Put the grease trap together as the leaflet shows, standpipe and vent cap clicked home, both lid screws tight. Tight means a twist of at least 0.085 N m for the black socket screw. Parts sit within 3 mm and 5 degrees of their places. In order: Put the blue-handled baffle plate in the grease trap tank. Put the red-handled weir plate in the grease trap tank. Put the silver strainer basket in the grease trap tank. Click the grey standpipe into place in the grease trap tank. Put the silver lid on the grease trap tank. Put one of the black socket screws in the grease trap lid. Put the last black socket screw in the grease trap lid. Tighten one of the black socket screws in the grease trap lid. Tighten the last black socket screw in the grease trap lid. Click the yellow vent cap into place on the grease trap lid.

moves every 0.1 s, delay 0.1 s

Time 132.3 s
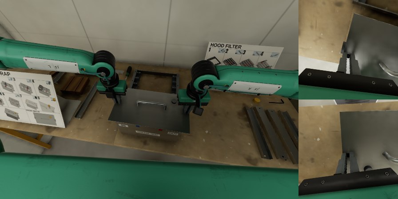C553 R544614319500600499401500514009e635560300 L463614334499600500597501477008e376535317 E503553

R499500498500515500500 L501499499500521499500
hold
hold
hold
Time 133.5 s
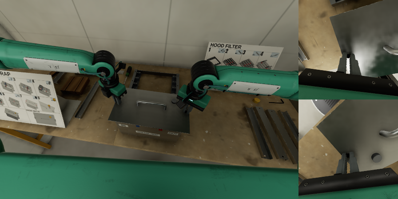C553 R544614319501600499421501561008e634561301 L463614334500600499581500441009e376536316 E503553

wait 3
R500499499500500500514 L501499498500504500500
L501499498500509500500
L501499498500512500500
L501499499500511500500
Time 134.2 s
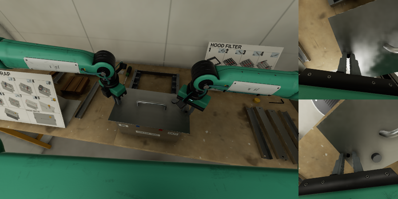C553 R544614319501600499421501561022e635561300 L463614334499600499576500435009e376536316 E503553

L501499499500507500500
hold
hold
L501499498500500499514
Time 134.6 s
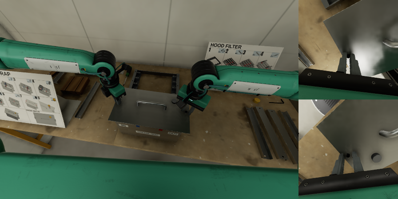C553 R544613319501600499421501561022e635561300 L463614334499600499570500429009e376536317 E503553

L501499498500500499510
hold
hold
L500500499500497500500
